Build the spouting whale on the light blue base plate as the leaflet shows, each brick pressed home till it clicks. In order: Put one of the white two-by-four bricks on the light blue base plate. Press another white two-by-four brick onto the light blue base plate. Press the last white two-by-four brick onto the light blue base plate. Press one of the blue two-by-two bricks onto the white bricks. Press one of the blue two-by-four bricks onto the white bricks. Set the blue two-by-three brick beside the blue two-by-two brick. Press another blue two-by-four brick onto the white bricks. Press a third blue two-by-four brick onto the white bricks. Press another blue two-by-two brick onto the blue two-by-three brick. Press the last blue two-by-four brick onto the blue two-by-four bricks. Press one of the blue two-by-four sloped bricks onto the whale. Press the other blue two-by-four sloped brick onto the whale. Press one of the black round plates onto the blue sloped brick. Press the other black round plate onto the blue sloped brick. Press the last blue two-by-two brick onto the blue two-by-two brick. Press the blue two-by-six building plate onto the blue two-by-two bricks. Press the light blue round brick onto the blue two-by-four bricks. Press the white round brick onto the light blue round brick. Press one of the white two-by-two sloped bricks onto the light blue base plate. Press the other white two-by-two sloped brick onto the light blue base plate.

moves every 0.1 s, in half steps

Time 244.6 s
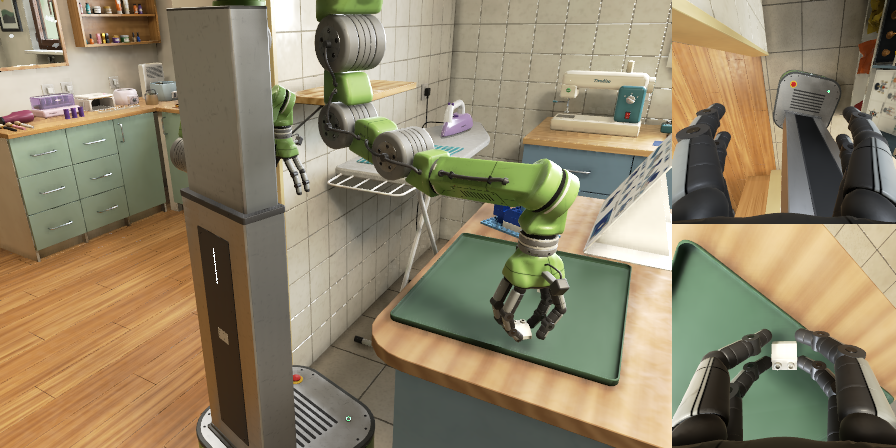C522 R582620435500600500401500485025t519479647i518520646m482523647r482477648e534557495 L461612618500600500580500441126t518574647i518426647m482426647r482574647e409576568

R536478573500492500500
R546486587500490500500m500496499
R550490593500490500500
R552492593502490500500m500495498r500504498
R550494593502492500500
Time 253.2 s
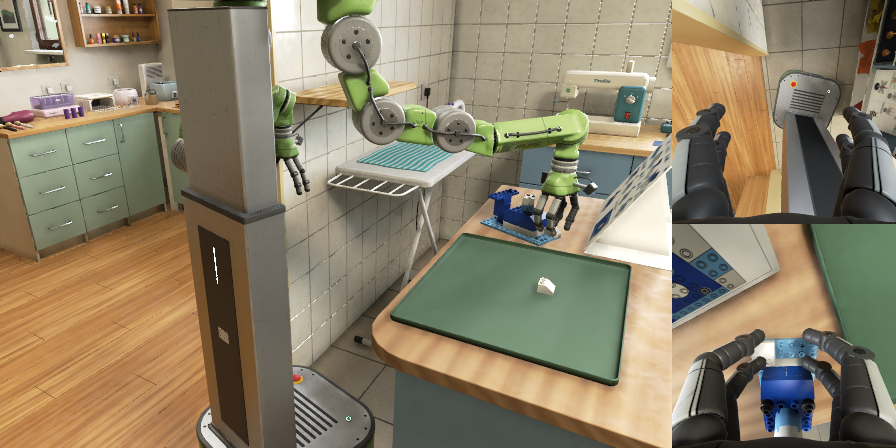C522 R641620551500600500417500444041t519471647i518529646m482529647r482470648e566554537 L461612618500600500580500441126t518574647i518426647m482426647r482574647e409576568

R498496498
R498480500
R498462498t500499500m500501500r500499500
R492450488500494500500r500499500
R485446472500488500500
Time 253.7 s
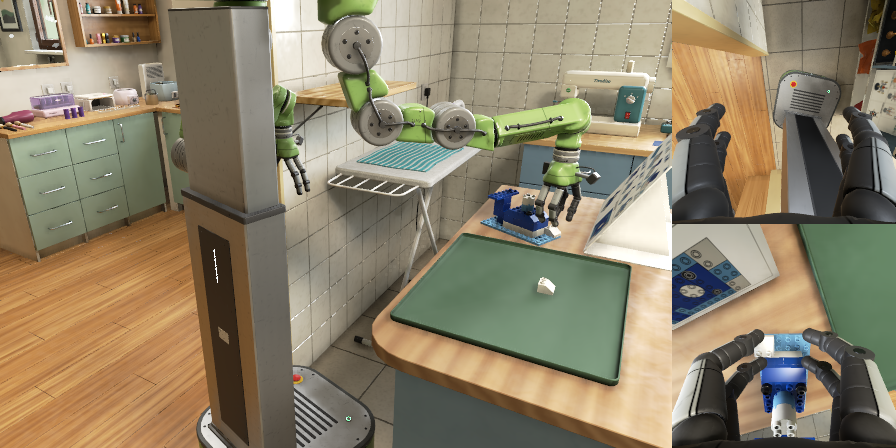C522 R641612549500600500419500441042t519471647i518529646m482529647r482471647e565551537 L461612618500600500580500441126t518574647i518426647m482426647r482574647e409576568

R475460443500484500500
R466480419500484500500e467496465
R462494407500484502500e463500461
R462500405500484502500e465502463 Le500500500
R462504409500484500500
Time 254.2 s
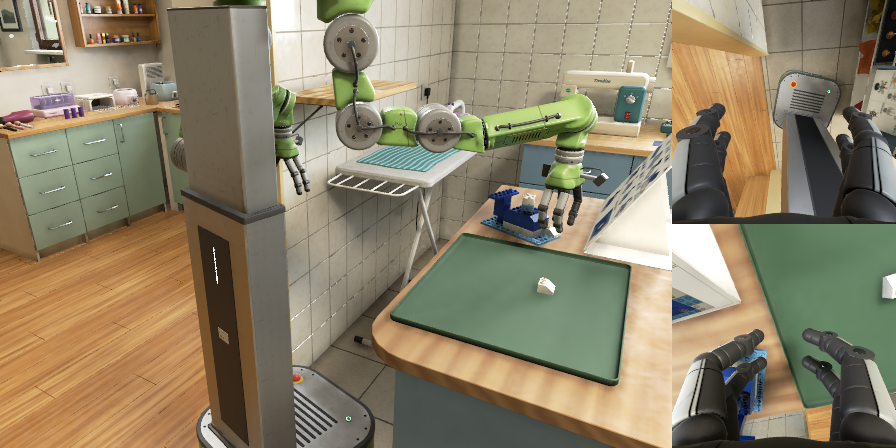C522 R632608526500600501429501430042t519471647i518529646m482529647r482471647e556551527 L461612618500600500581500441126t518574647i518426647m482426647r482574647e409576568

R460506409498484500500
R460508409498484502500
R462510409498484502500
R462516409500486500500
R462520411500486500500
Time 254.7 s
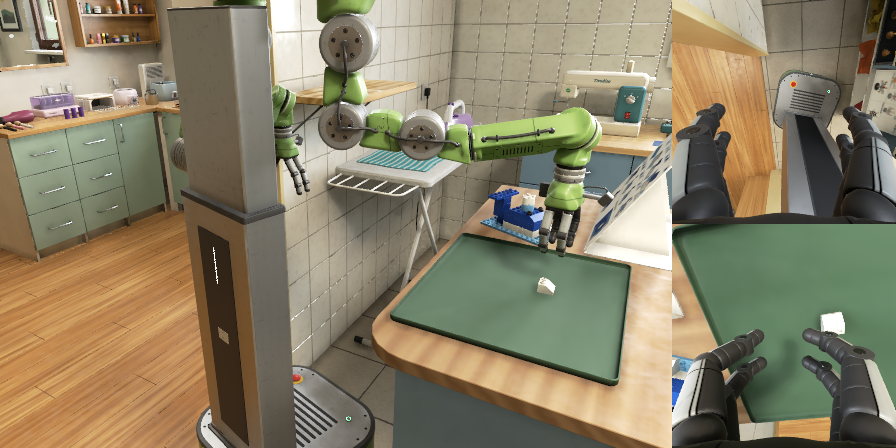C522 R622612501500600501440501420042t519471647i518529646m482529647r482471647e547553519 L461612618500600500580500441126t518574647i518426647m482426647r482574647e409576568

R466524417498484500500
R470526425498484500500
R475526445498486500500
R483522464498490500500
R490512484498494500500
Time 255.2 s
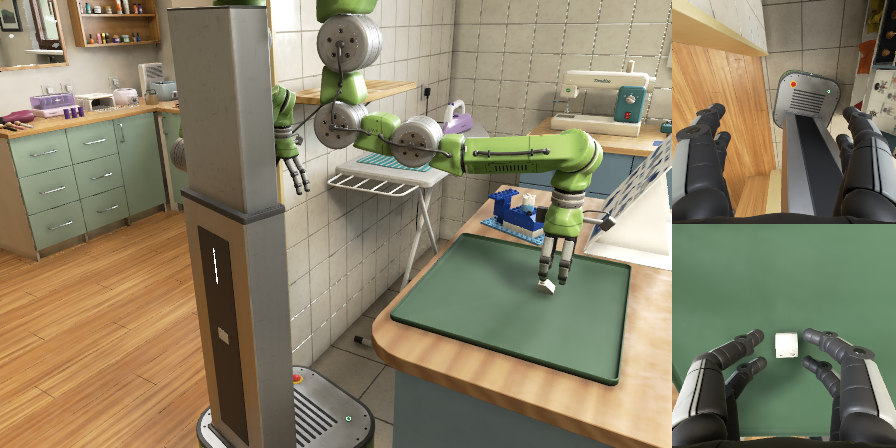C522 R615619485500600500450500413042t519471647i518529646m482529647r482471647e544555513 L461612618500600500580500441126t518574647i518426647m482426647r482574647e409576568

R496502496
R500498502500500500500
hold
hold
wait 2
R500512498
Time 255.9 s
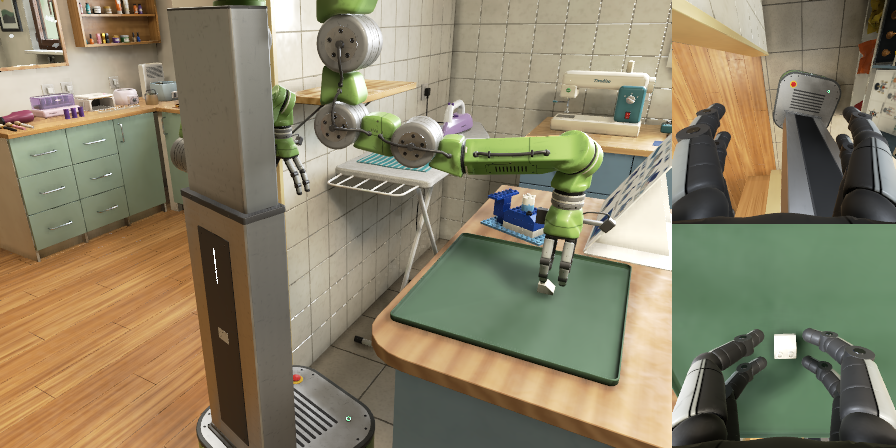C522 R616619485500600500451500413042t519471647i518529646m482529647r482471647e544555513 L461612618500600500580500441126t518574647i518426647m482426647r482574647e409576568

R502524496500498500500
R502524496
R500518498
R498512500
R498506502t500503500i500497500m500497500r500503500
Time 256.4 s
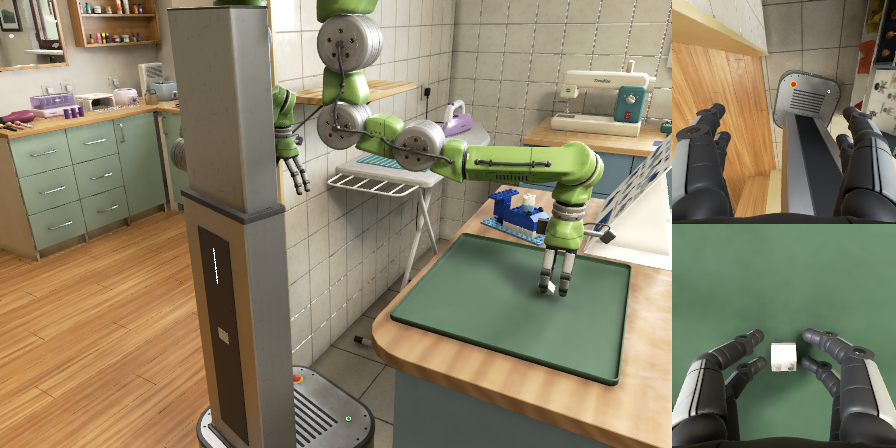C522 R616625484500600500452500412042t519471647i518529646m482529647r482471647e545557512 L461612618500600500580500441126t518574647i518426647m482426647r482574647e409576568

R496504502t500505500i500495500m500494500r500506500
Rt500505500
R498500500t500505500i500495500m500494500r500506500
Rt500502499i500498499m500497499r500503499
Rt500507498i500490498m500490497r500510497
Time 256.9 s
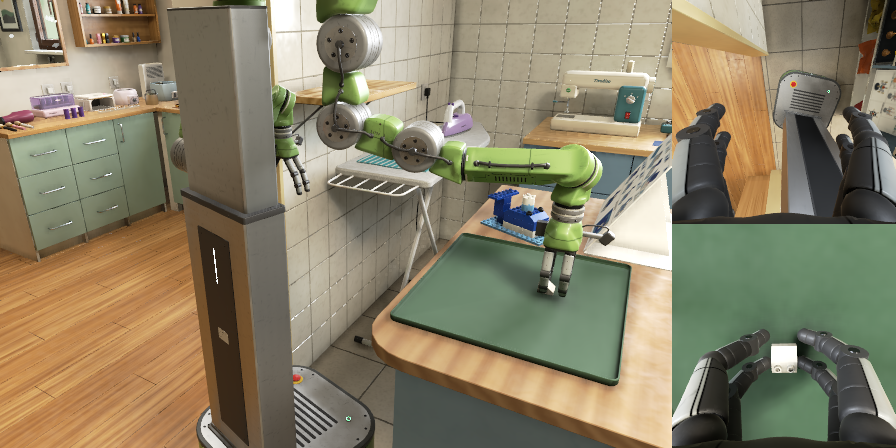C522 R616625484500600500452500413029t519477646i518523646m482523647r482477647e545558513 L461612618500600500580500441126t518574647i518426647m482426647r482574647e409576568

Rt500512496i500483494m500482493r500518493
Rt500515495i500479492m500477491r500523491
R500496504500502500500t500509497i500486495r500522492
R502488512500508500500t500491504i500513505m500500501r500500501
R505478526500514500500r500500501
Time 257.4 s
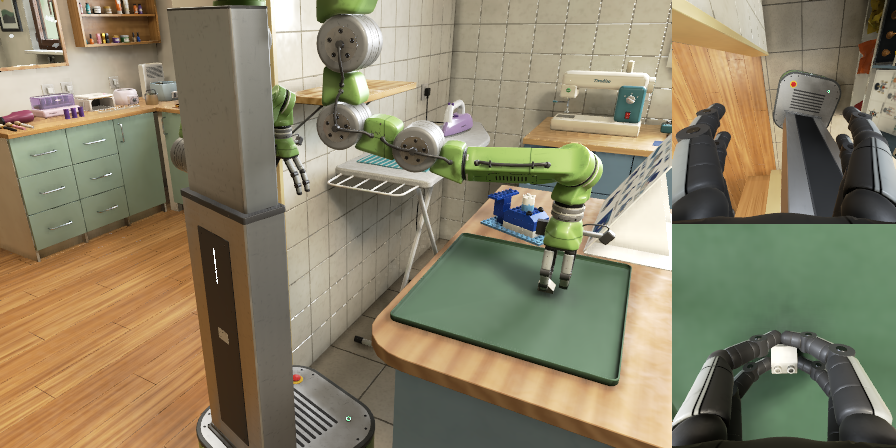C522 R616625485500600500449500414002t519489643i518507642m482521646r482478646e545557513 L461612618500600500580500441126t518574647i518426647m482426647r482574647e409576568

R513474548500518500500i500514505m500499501r500501501
R520476569500518500500
R524478589500518500500m500497500r500503500
R527482601500518500500t500499500
R531486605500518500500m500497499r500504499
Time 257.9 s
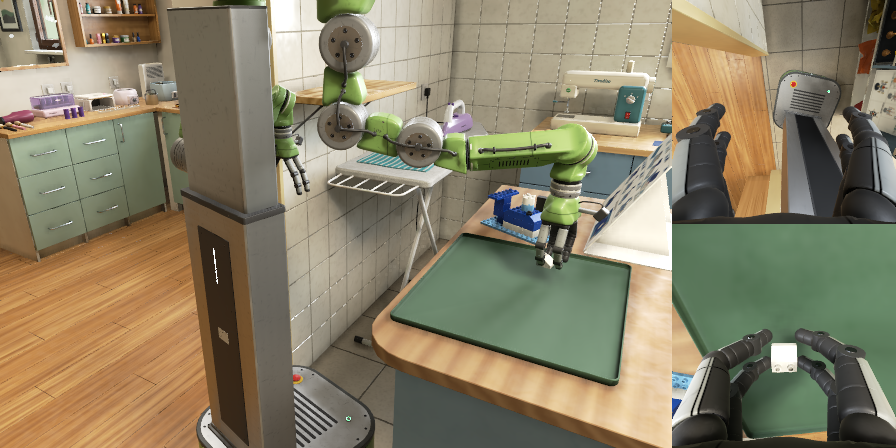C522 R622619505500600500435499424025t519480647i518520646m482523648r482477648e547557520 L461612618500600500580500441126t518574647i518426647m482426647r482574647e409576568

R531488607500518500500m500496499
R529492605502518500500
R529498603502516498500m500496498r500504498
R529502599500518498500r500505498e529494535
R526506591500518500500m500495498e531494535
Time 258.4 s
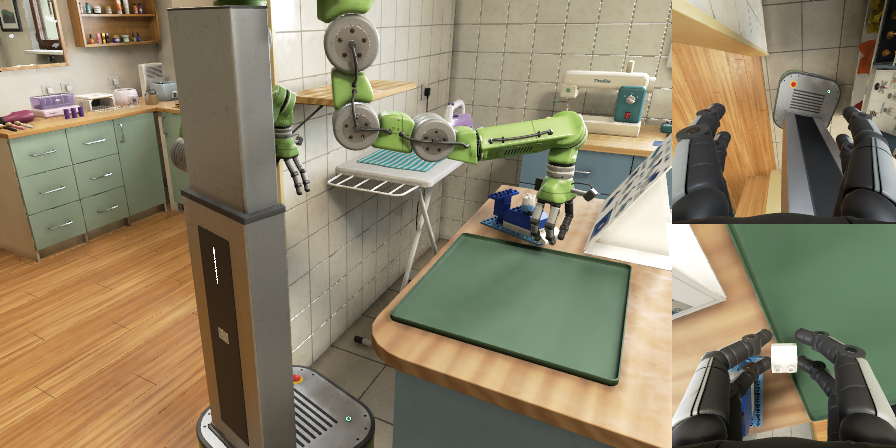C522 R631618533500600499423499436025t519479647i518520646m482522647r482478647e554556530 L461612618500600500580500441126t518574647i518426647m482426647r482574647e409576568

R520512571502516500500e525498527
R513514548502512498500e516504518
R505508524r500505498e506504508
R500500506502502498500m500494498e500502502
Rr500506498e498500498
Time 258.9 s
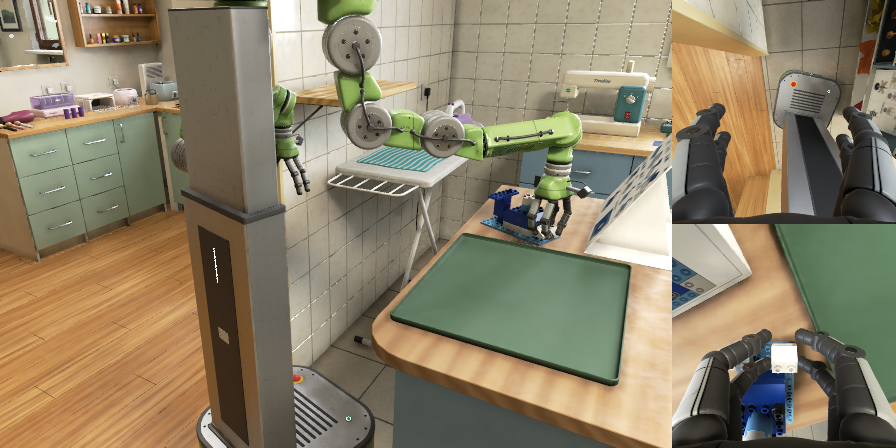C522 R635621545500600500418500443025t519479647i518520646m482522647r482478646e559556534 L461612618500600500580500441126t518574647i518426647m482426647r482574647e409576568

Rm500494499r500506499
Rm500494499
R496500502m500493499
R494504506r500507498
R494510510
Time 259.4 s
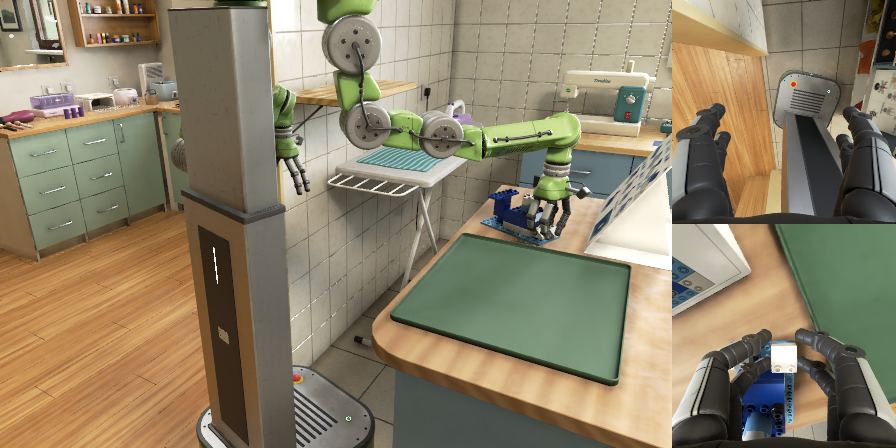C522 R634621546500600500418500443025t519479647i518520646m482522647r482478647e558556534 L461612618500600500580500441126t518574647i518426647m482426647r482574647e409576568

R494510508m500493498
R496506502
R496506500r500508498
R498506502m500492498
R498504502
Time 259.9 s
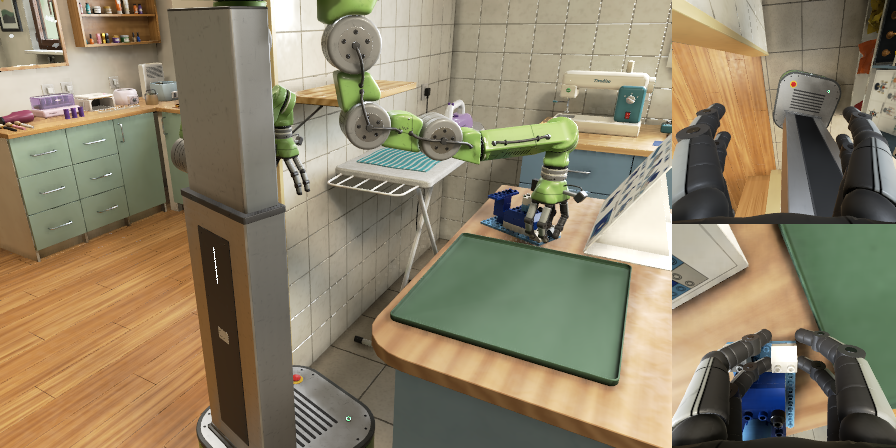C522 R634624546500600500418500443025t519479647i518520646m482522647r482478647e558557535 L461612618500600500580500441126t518574647i518426647m482426647r482574647e409576568

Rm500492497
R498500502r500508498
R496502502
hold
R496500498m500491498r500509498
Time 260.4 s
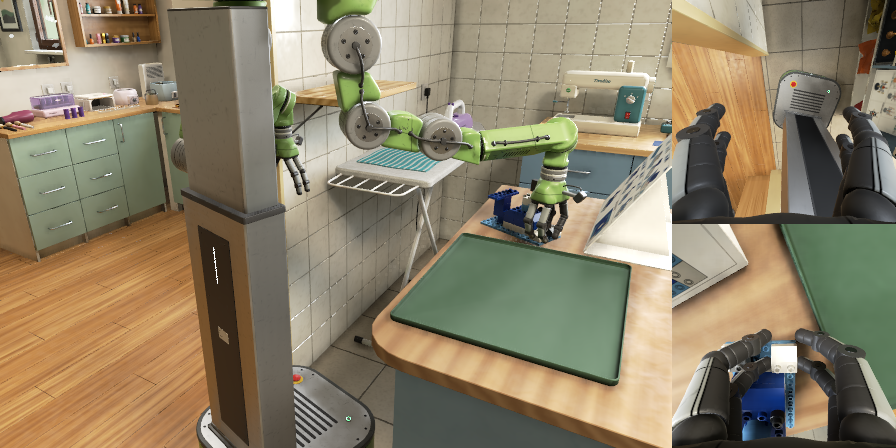C522 R634624547500600500418500443025t519479647i518520646m482521646r482478647e558557535 L461612618500600500580500441126t518574647i518426647m482426647r482574647e409576568

R498500496
R500500498
R500500500
R498500502t500497500i500503500m500494498r500506498
Rt500492500i500509500m500500498r500500498
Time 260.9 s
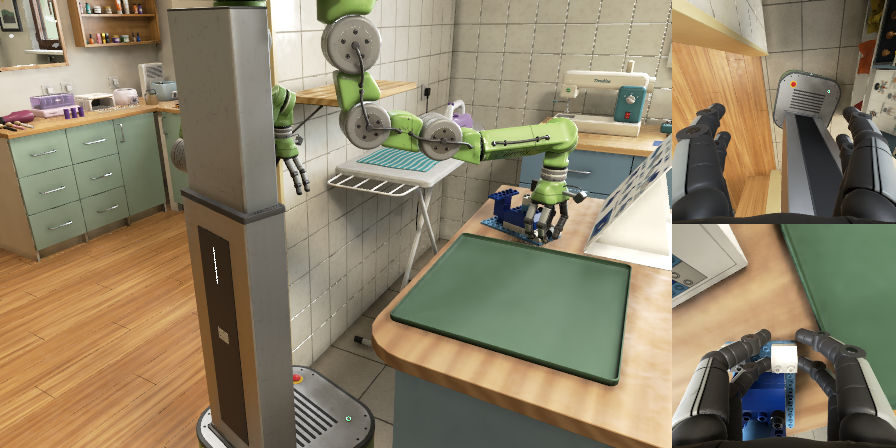C522 R634624547500600500418500443029t519477647i518522646m482522647r482478647e558557535 L461612618500600500580500441126t518574647i518426647m482426647r482574647e409576568

R498498500i500508500m500501498r500499498
Rm500502499r500498499
Rm500503500r500497500
Rm500503500r500496500
Rm500504501r500496501
